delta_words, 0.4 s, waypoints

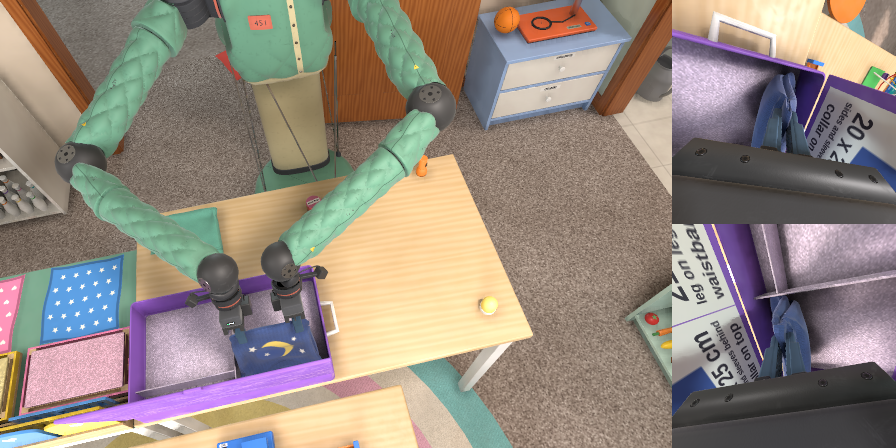R -288 1106 357, 9 92 -38, -21 39 89, 7. L -151 1106 383, 9 92 -38, 22 -39 -89, 8. Base. Camera 2048, -5 85 52, 100 5 0

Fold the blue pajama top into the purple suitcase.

R left 1 down 5 away 5 tipaway 0 close 2 L left 1 down 4 away 5 tipaway 0 close 4 B500500500
